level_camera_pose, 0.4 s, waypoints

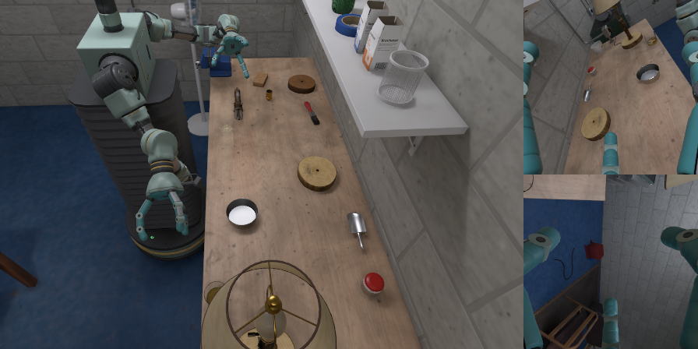R -215 692 397, 20 43 -88, -39 -79 -47, 109, tips 0 -63 146, 54 31 147, -54 31 147. L -82 609 1084, 17 13 -98, -98 3 -17, 142, tips 0 82 147, 71 -41 147, -71 -41 147. Camera 1005, 2 76 65, 100 -3 0
R446673349520543412461421453109t500500500i500500500m500500500 L479652521517513402402503483142t500500500i500500500m500500500

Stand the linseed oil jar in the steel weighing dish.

R459699342536560429507422438110 L480652521517513402402503483142
